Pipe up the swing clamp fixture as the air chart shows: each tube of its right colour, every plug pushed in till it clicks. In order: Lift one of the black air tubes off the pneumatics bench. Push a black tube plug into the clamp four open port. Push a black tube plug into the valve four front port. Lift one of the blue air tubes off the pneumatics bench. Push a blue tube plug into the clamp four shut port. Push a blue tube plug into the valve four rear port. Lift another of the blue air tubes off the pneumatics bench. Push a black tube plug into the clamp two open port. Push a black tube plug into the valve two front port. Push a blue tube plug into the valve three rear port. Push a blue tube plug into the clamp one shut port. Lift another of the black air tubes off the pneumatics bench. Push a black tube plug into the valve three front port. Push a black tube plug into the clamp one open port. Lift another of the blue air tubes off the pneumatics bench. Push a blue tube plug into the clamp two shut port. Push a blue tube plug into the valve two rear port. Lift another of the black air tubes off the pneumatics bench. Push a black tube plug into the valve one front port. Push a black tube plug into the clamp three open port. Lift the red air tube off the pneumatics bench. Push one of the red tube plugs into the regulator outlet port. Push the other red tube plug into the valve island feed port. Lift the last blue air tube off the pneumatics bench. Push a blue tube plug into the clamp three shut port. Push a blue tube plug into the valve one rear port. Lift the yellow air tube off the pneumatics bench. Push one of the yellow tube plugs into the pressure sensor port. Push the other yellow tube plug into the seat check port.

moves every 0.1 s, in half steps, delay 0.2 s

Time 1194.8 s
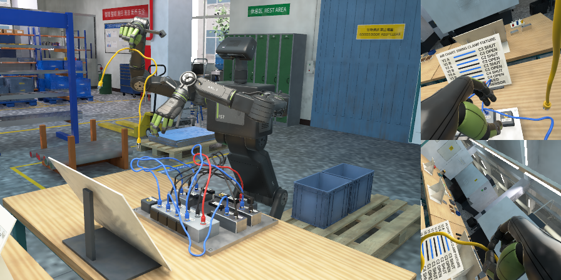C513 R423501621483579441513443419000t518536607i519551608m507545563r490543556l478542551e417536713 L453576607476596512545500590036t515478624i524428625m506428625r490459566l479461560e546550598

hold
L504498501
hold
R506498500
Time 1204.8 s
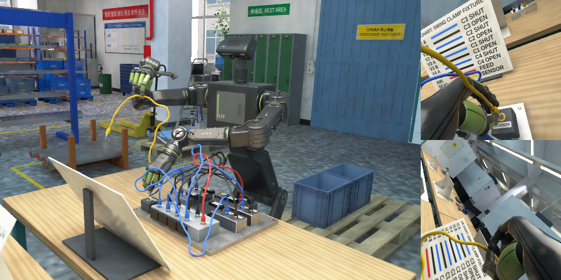C513 R438541590482579441512443419000t518536607i519551608m507545563r490543556l478542551e421557698 L447626593477597503545508589006t515464623i525441626m506445624r490457556l478458550e546574600

hold
hold
hold
hold
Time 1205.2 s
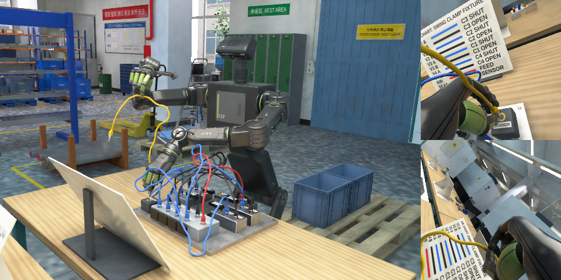C513 R438541590482579441512443419000t518536607i519551608m507545563r490543556l478542551e421557698 L447626593477597503545508589006t515464623i524441626m506445624r490457556l478458550e546574600

hold
hold
hold
hold
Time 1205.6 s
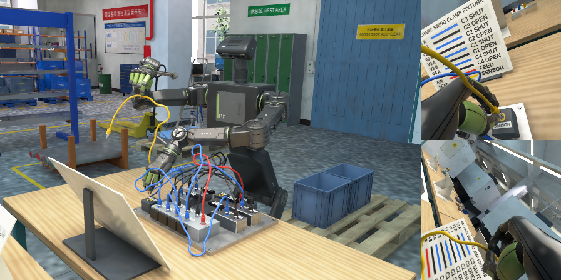C513 R438541590482579441512443419000t518536607i519551608m507545563r490543556l478542551e421557698 L447626593477597503545508589006t515464623i524441626m506445624r490457556l478458550e546574600

hold
hold
hold
hold
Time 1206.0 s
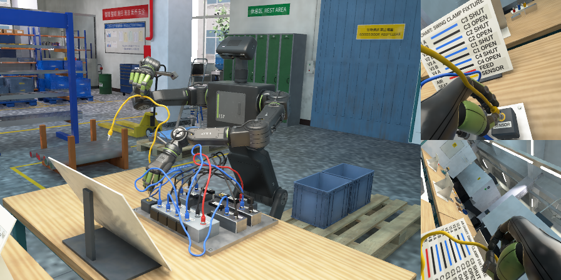C513 R438541590482579441512443419000t518536607i519551608m507545563r490543556l478542551e421557698 L447626593477597503545508589006t515464623i524441626m506445624r490457556l478458550e546574600

hold
hold
hold
hold
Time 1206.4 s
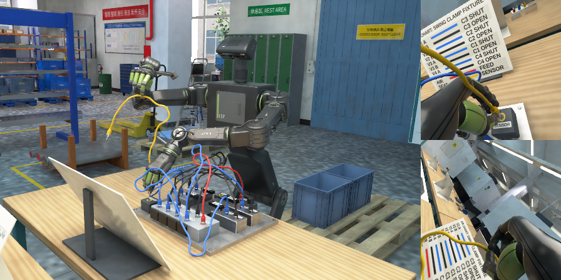C513 R438541590482579441512443419000t518536607i519551608m507545563r490543556l478542551e421557698 L447626593477597503545508589006t515464623i524441626m506445624r490457556l478458550e546574600

hold
hold
hold
hold
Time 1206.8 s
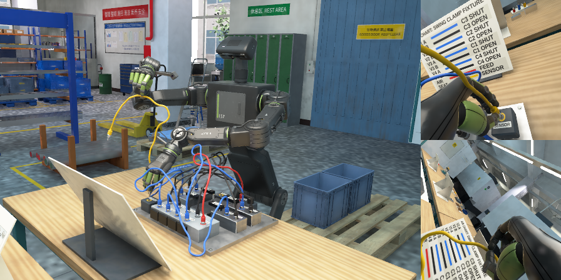C513 R438541590482579441512443419000t518536607i519551608m507545563r490543556l478542551e421557698 L447626593477597503545508589006t515464623i524441626m506445624r490457556l478458550e546574600

hold
hold
hold
hold
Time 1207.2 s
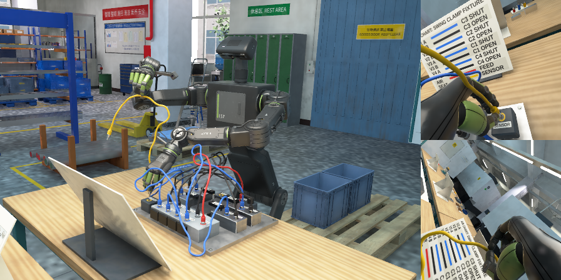C513 R438541590482579441512443419000t518536607i519551608m507545563r490543556l478542551e421557698 L447626593477597503545508589006t515464623i524441626m506445624r490457556l478458550e546574600

hold
hold
hold
hold
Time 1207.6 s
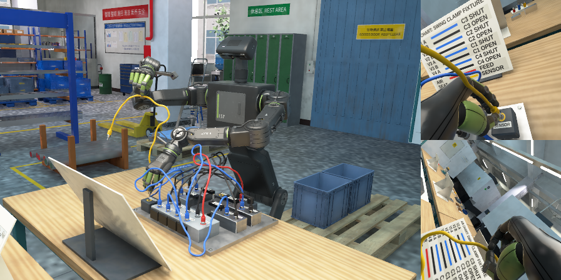C513 R438541590482579441512443419000t518536607i519551608m507545563r490543556l478542551e421557698 L447626593477597503545508589006t515464623i524441626m506445624r490457556l478458550e546574600

hold
hold
hold
hold
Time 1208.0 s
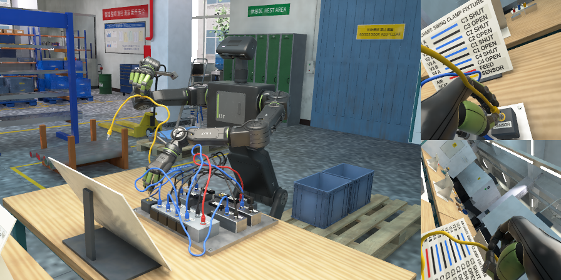C513 R438541590482579441512443419000t518536607i519551608m507545563r490543556l478542551e421557698 L447626593477597503545508589006t515464623i524441626m506445624r490457556l478458550e546574600

hold
hold
hold
hold
hold
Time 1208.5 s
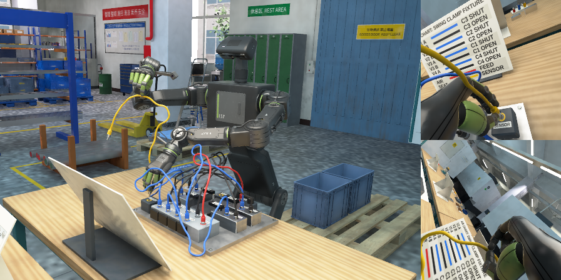C513 R438541590482579441512443419000t518536607i519551608m507545563r490543556l478542551e421557698 L447626593477597503545508589006t515464623i524441626m506445624r490457556l478458550e546574600

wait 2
R502502501 L502502501498500499500
R502508501 L500508500496500499500
R500510500 L500510500494500500500
R500508500 L500508500494500500500
R502506501 L501506503
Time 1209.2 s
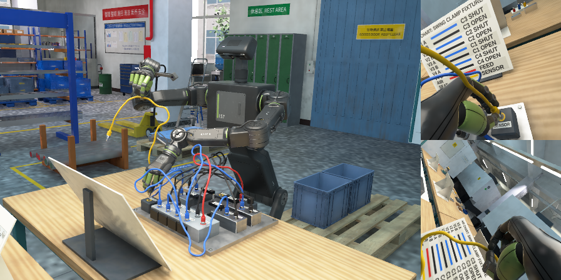C513 R438543589483579441512443419000t518536607i519551608m507545563r490543556l478542551e421558698 L446628592478598500545510589006t515464623i524441626m506445624r490457556l478458550e545575601

R504504501 L502504501
R502504501 L504504501
R502504501 L504506501
R502506501 L502506501
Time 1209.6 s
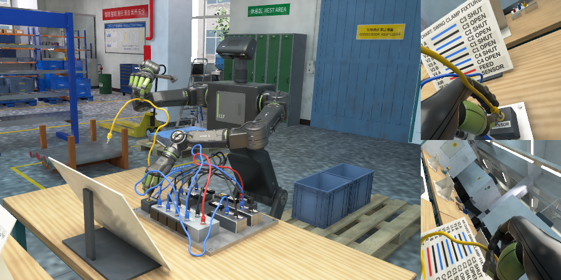C513 R438544589482579441512443419000t518536607i519551608m507545563r490543556l478542551e421559699 L446629592478598499545511589006t515464623i524441626m506445624r490457556l478458550e544576601

R504504501 L502504501
Lt501489497
L502502501500500500500t501487496i498508497m500505498l500500501
Lt501486495i498509496m500506497
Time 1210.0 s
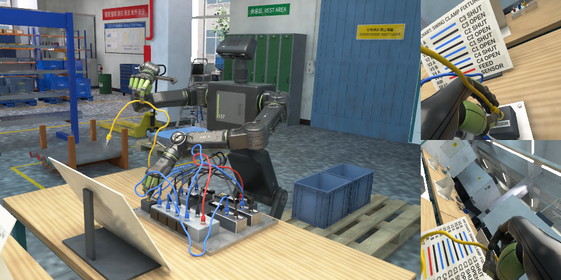C513 R438546589482579441512443419000t518536607i519551608m507545563r490543556l478542551e421560699 L446630592478598499545511589006t515464623i524441626m506445624r490457556l478458550e544576601

R502498501 Lt502485495i498510497m500507497
hold
hold
L503504503
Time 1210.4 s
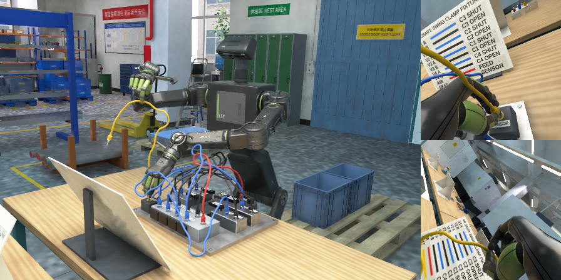C513 R438546589482579441512443419000t518536607i519551608m507545563r490543556l478542551e421560699 L446630592478598498545511589005t515464624i525442626m506445624r490457556l478458551e544576602

L503506503
L503508503
L503510503
L503510503
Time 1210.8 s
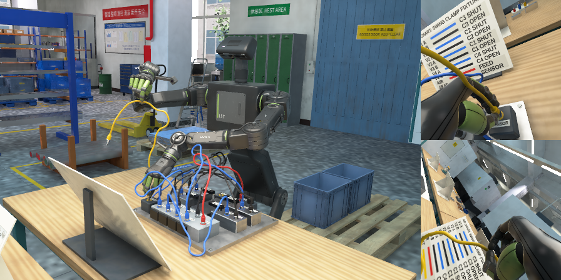C513 R438546589482579441512443419000t518536607i519551608m507545563r490543556l478542551e421560699 L446630592478598498545512589005t515464624i525442626m506446624r490457556l478458551e544576602

L503510503
L503510503
hold
hold
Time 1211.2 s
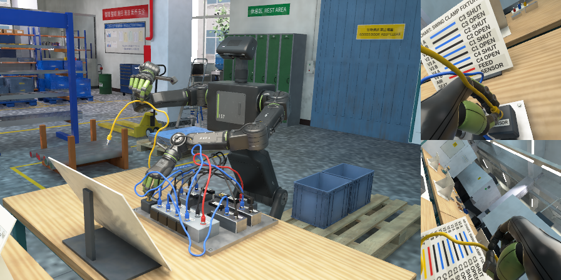C513 R438546589482579441512443419000t518536607i519551608m507545563r490543556l478542551e421560699 L446631592478598498545512589005t516463624i525442626m506446624r490457556l478458551e544577602

hold
hold
hold
hold
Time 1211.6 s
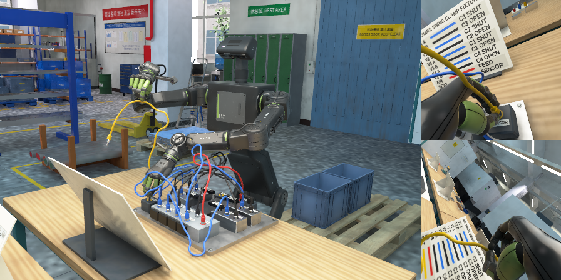C513 R438546589482579441512443419000t518536607i519551608m507545563r490543556l478542551e421560699 L446631592478598498545512589005t516463624i525442626m506446624r490457556l478458551e544577602

L503504503
L503502503
L501498503
Lt501485495i497510496
L501496503t501490497i498506497m500503498r500501501l500501501
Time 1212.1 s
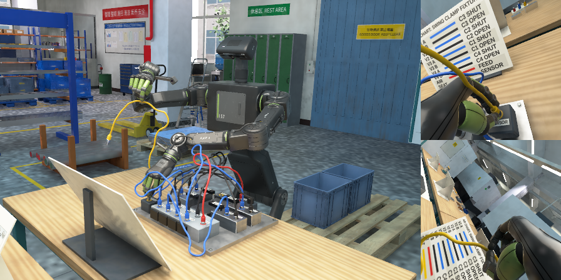C513 R438546589482579441512443419000t518536607i519551608m507545563r490543556l478542551e421560699 L447631592478598498545512589005t516463624i525442626m506445625r490457556l478458551e544577602

Lt500500499i499500499m500496500r500502506l501502505
Lt500506501i500495500m500491501
Lt500507501m500491501l500501504
Lt500507501i499496500m500493501r500500502l500501503
